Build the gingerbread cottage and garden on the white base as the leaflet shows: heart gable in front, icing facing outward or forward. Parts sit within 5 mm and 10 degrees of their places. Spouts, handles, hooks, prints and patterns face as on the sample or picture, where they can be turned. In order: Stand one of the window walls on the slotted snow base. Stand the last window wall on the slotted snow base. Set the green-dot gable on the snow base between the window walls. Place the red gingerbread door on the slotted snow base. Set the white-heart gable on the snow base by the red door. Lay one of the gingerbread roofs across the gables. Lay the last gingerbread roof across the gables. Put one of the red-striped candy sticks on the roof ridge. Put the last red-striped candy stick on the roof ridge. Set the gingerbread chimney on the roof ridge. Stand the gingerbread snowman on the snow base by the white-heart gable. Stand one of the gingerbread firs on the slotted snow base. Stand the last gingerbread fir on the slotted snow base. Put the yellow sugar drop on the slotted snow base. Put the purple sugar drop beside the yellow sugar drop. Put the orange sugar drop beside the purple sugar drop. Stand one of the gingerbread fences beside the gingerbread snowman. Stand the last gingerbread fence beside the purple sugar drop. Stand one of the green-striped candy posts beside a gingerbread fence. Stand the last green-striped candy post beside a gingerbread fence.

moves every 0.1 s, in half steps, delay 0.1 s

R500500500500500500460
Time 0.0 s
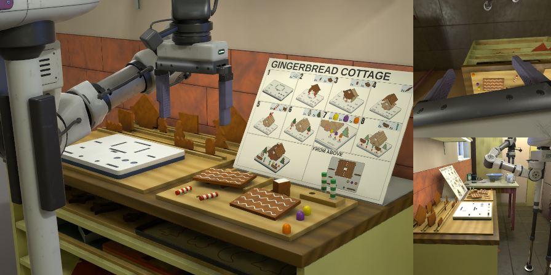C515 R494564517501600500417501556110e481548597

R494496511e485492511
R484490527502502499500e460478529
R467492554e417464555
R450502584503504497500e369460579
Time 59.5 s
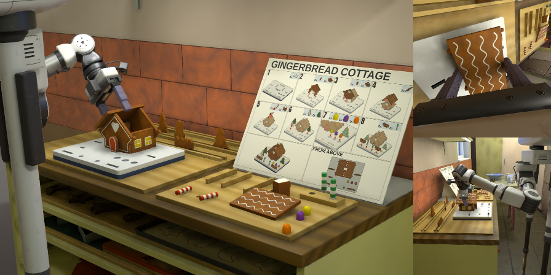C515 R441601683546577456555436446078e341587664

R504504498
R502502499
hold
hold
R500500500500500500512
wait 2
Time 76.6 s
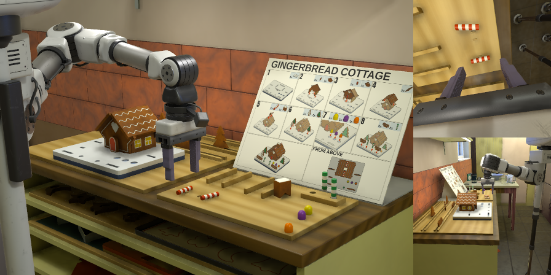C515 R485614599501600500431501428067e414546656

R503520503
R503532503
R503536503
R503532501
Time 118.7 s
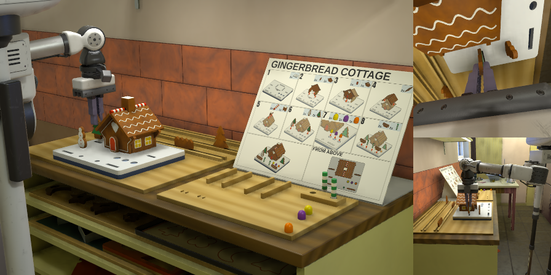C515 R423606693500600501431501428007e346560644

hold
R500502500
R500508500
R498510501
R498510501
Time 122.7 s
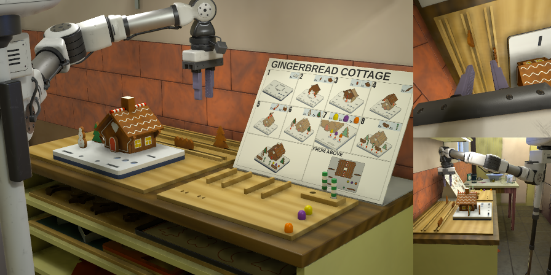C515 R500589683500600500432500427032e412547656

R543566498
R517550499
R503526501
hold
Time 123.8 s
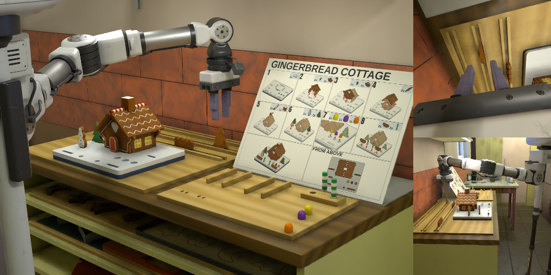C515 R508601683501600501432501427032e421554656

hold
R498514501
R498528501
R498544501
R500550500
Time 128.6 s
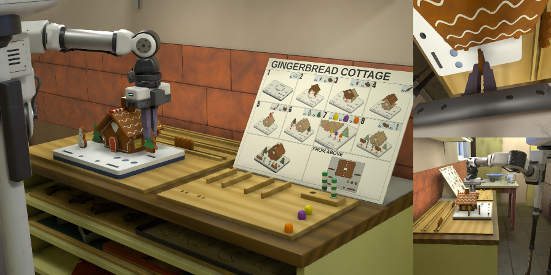C515 R463606654500600501570499572007e372542652

R502512499
R500510500
R500508500
R500508500
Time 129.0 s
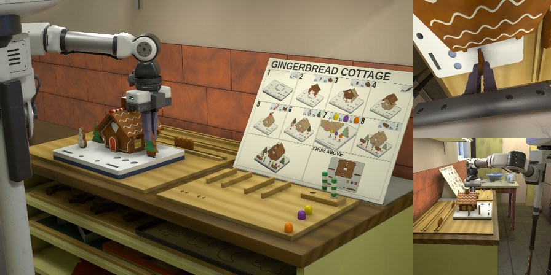C515 R463608654500600501570499572007e372543653

R500508500
R500508500
R500510500
R500510500
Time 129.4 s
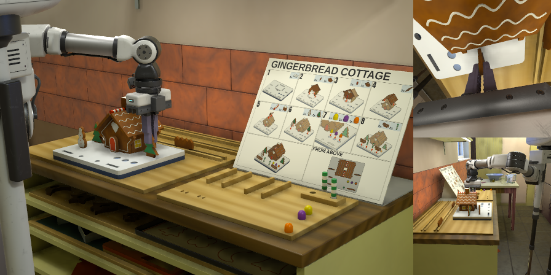C515 R463610654500600500570500572007e372544653

R500506500
R500502500
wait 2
R500500500500500500511
hold
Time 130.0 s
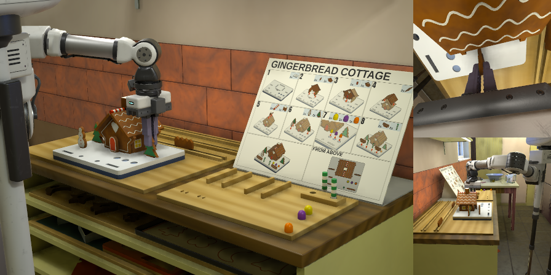C515 R463611654500600501570499572007e372545653

hold
hold
hold
hold
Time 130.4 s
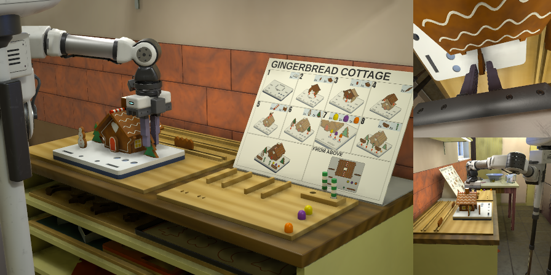C515 R463611654500600501570499572018e372545653

hold
hold
hold
hold
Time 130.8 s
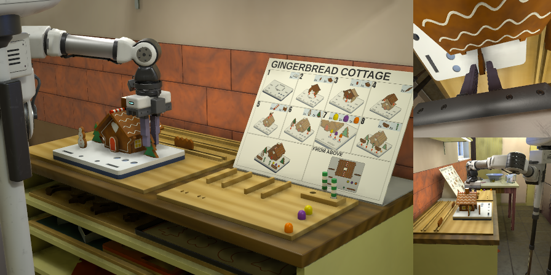C515 R463611654500600501570499572018e372545653

hold
hold
hold
R500478500
R502456499
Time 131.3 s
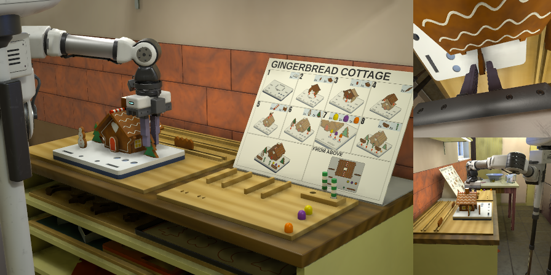C515 R463611654500600500570500572018e372545653

R507440492502502499500e503488497
R515442480502506499516e514508507
R540456453502516499500e541508514
R565474429504524500500e572490514
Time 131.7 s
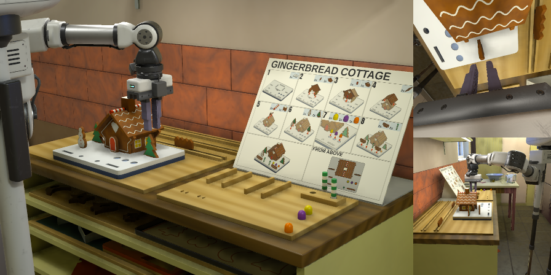C515 R465599651501600502572498569018e373543653

R581492411507528501500e595484512
R586504404508530499500
R587514402506530499500
R588516403506532499500e624518503
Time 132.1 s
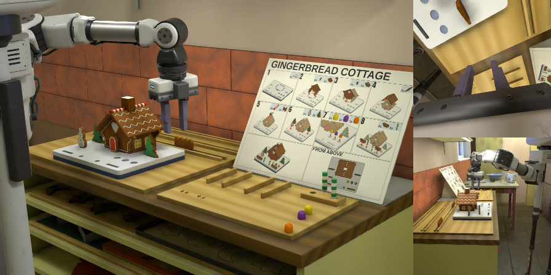C515 R482598632502600506585495553034e391541655

R588514403507532501500e631530498
R588516403509530500500e632516482
R587516402509530500500
R589514401507532501500
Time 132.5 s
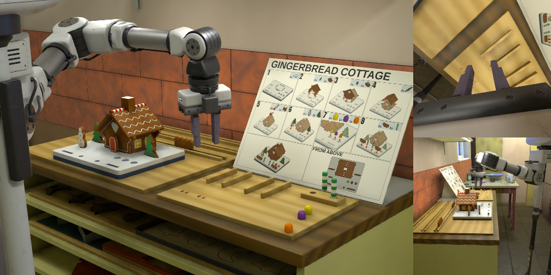C515 R501601611503599511594494532034e419543654

R588514403507532501500
R588516403507530501500
R588516403509530500500
R589514401508532503500
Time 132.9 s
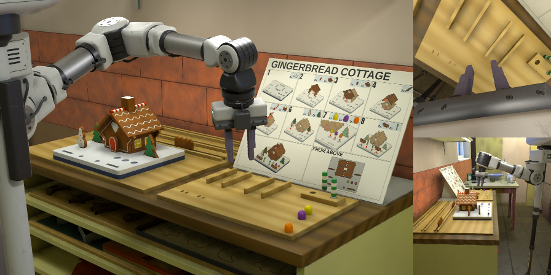C515 R519604590504599516599494510034e445543642

R590514403508532503500
R587516406508530503500
R580520414507528501500
R570522427507524501500
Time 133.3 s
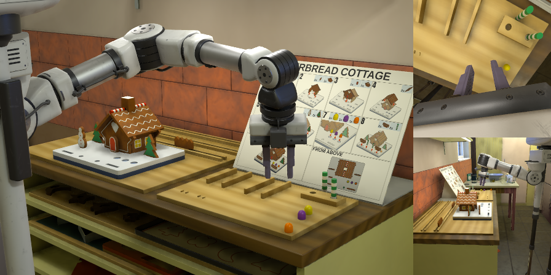C515 R538607570505598521599497487034e466546623

R552524450505518502500
R533522472503510501500
R517514490500504500500
R506506499
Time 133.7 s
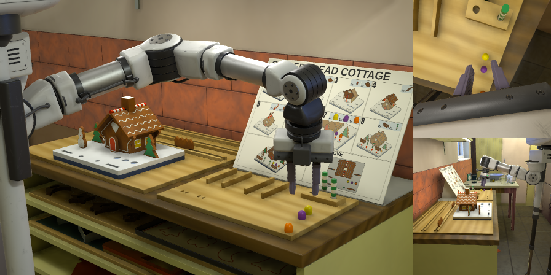C515 R547612560506597524597500477034e476550608

hold
hold
R504510505
R508520507
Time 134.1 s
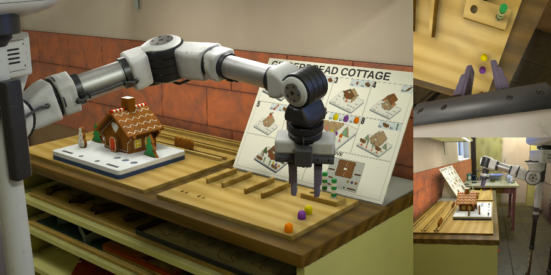C515 R547612560507597524597499476034e477551608

R508536512
R508542512
R505538511
R503526507
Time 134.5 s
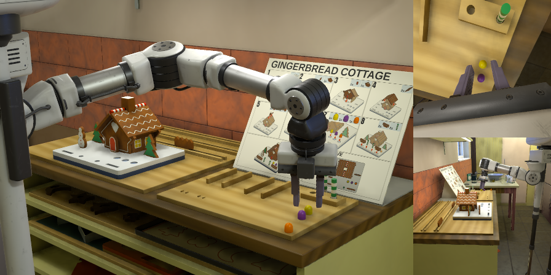C515 R549620563506597524597499476034e477554608

R500514504
hold
R500500500
R500500500500500500475
hold
R500500500
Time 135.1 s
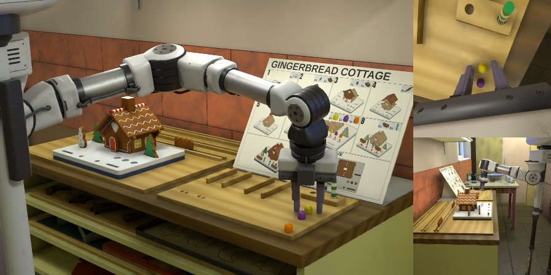C515 R549622563507597523597499476034e477556609

hold
hold
hold
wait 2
R497480503
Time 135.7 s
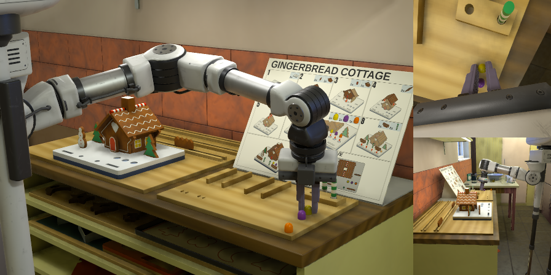C515 R549622563507597523597499476015e477556609

R489462509e490486513
R463454530
R437458550
R419464569
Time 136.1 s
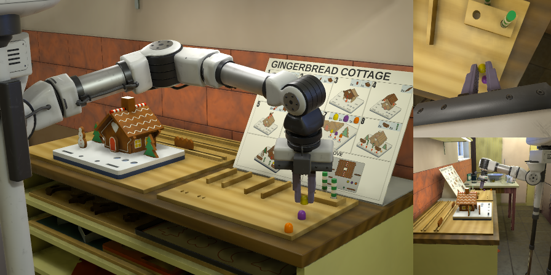C515 R548617565507597523597499476015e475553613

R407476577
R402488579
R401492582
R401494582
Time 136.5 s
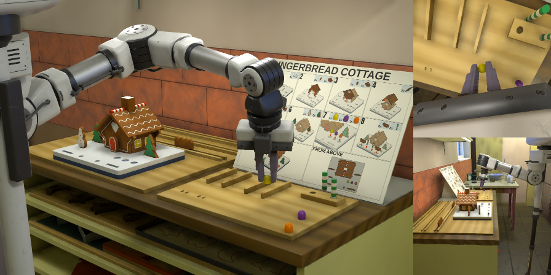C515 R528611581507597524597498476015e459546631

R401494582
R400494580e391494564
R400494580
R401494582
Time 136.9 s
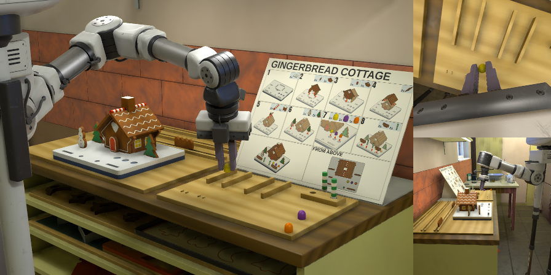C515 R507610598507597524597499476015e437543646

R401494582
R402494579
R402494579
R403494581e358514511
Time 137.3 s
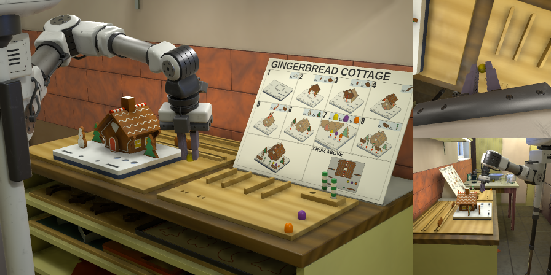C515 R489608613507597524597499476015e410542655

R403494581e358520500
R404494580e356518488
R404494580e360522475
R404498580
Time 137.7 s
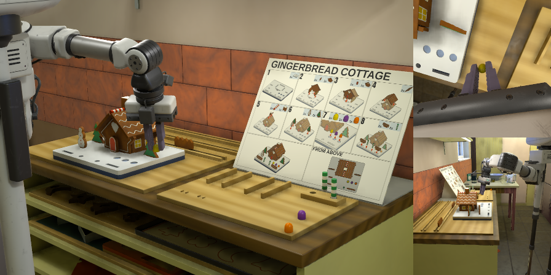C515 R466607633507597524597499476015e379545655

R405506577
R417520568
R432532554
R460536533
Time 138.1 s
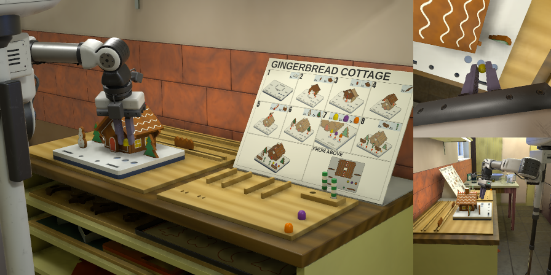C515 R447608649506597524597500476015e353552647

R483534516
R497522503
hold
hold
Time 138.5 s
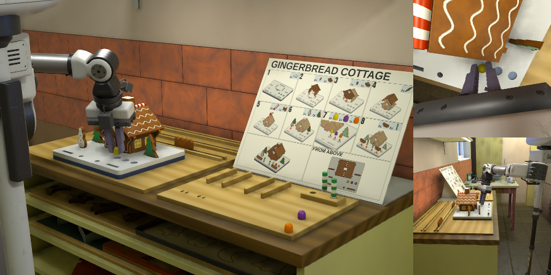C515 R441615654506597524597500476015e347556644

hold
R500502500
R500506500
R500510500
R500510500
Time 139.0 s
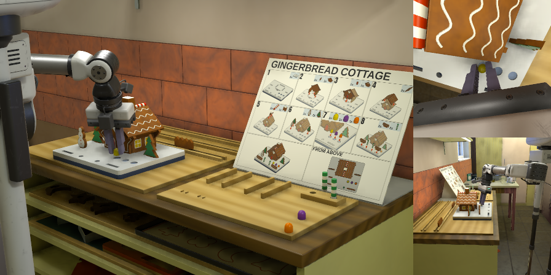C515 R441616653506597524597500476015e347556645

R500508500
R500508500
R500508500
hold
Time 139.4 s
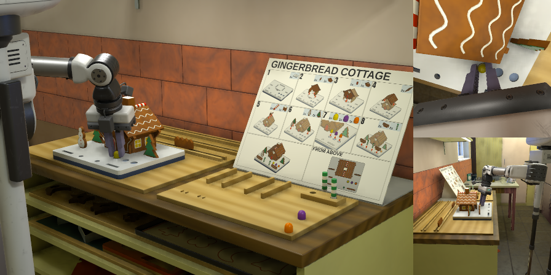C515 R441617653506597524597500476015e347557645

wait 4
R500500500500500500510
R500500500500500500508
hold
hold
hold
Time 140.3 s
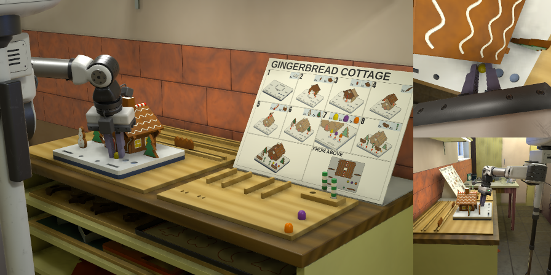C515 R441618653506597524597500476019e347557645

hold
hold
hold
R499480494
R501460487
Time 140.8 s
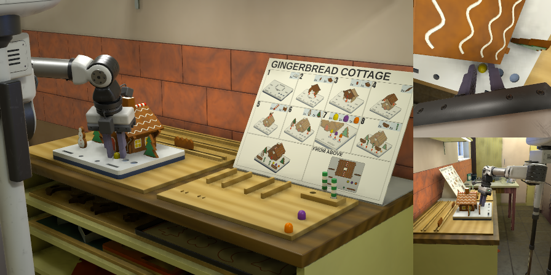C515 R441618653506597524597500476023e347557645

R517450468
R536452449500500500511
R565462429
R581476417
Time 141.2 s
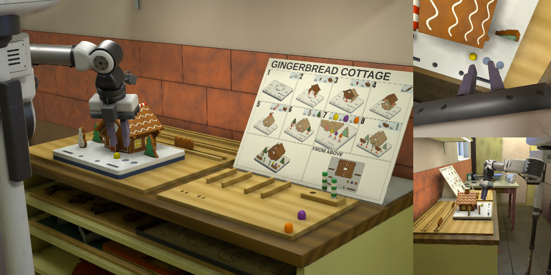C515 R445609647506597524597500476023e351551646

R592488411e634466545
R593496410
R596498411
R596498411e658506519
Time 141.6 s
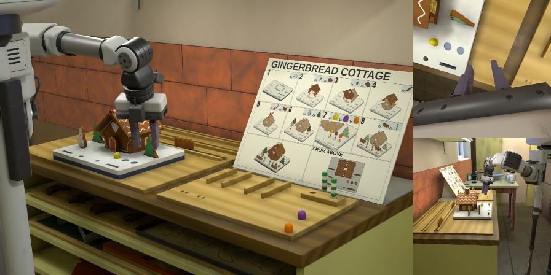C515 R466605626506597525597500476034e378543654

R594498412e657520508
R594500412e653506489
R596500411
R596500411
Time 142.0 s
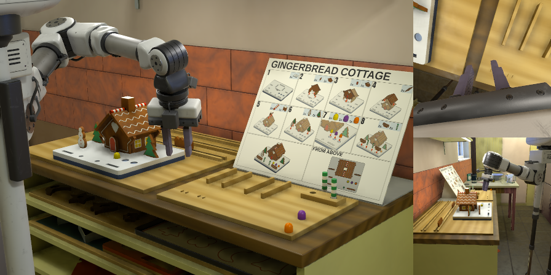C515 R485605607506597524597500476034e411543655

R596498411
R596498411
R596498411
R594498412e608510428
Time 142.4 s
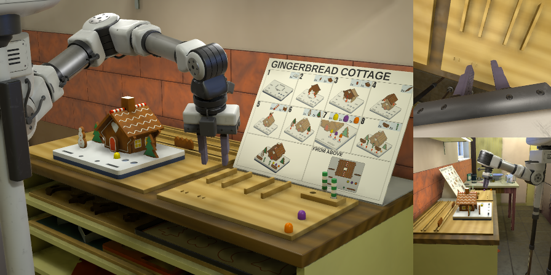C515 R506605588506597524597500476034e439541644

R594498412
R597500413
R597502413
R596506415
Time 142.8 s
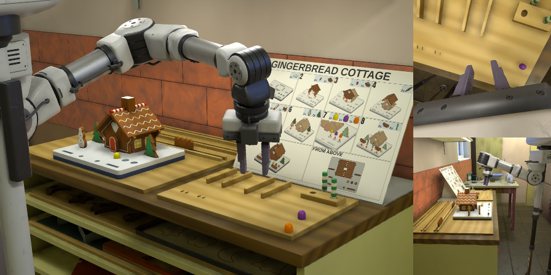C515 R525604569506597524597500476034e461543627

R587518426
R575528442
R550534469
R528534490
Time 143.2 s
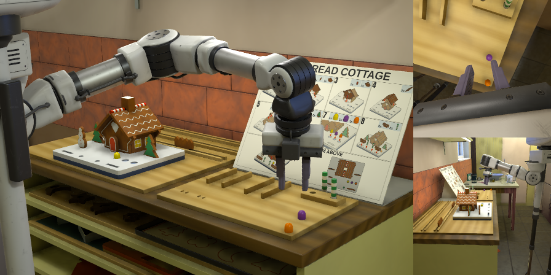C515 R541607556506597524597500476034e475548608

R511522500
hold
R501502502
hold
hold
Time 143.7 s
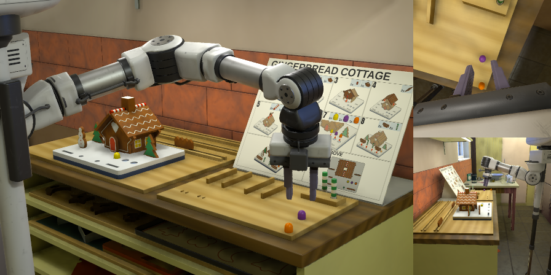C515 R544612554507597524597499476034e478551606

hold
R501510502
R501522506
R502536510
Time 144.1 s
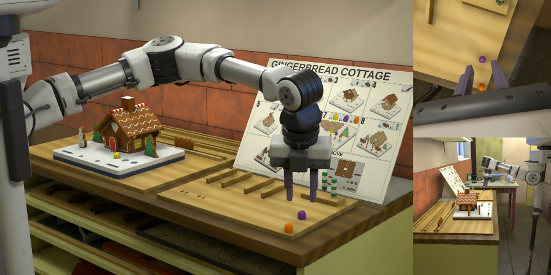C515 R544613554507597523597499476034e478551606

R503542512
R502538510
R501526508
R501514502
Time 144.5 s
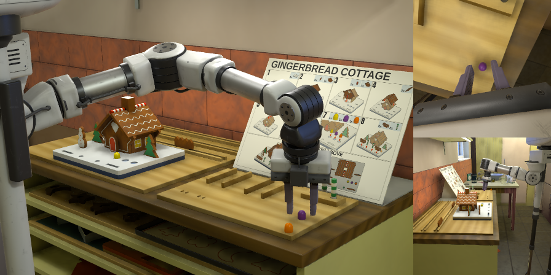C515 R545621556507597524597499476034e478555607

hold
hold
R500498500500500500474
hold
R500500500
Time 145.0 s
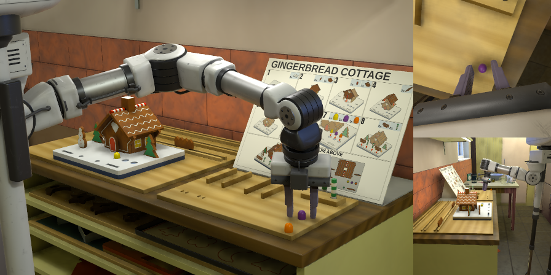C515 R545622557507597524597499476034e478555607

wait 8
R500502500
hold
hold
R497482503
R488462512500496500500
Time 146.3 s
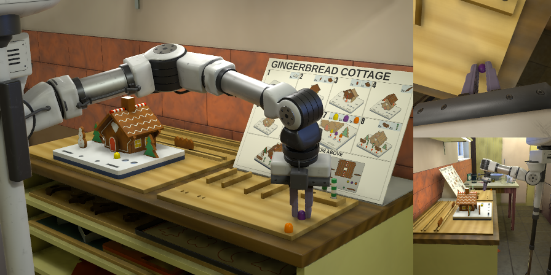C515 R545622557507597524597499476015e478555607

R463450534499488498500
R438454556497480499500
R418466576496474502500e438474587
R407478586496472502500e427480592
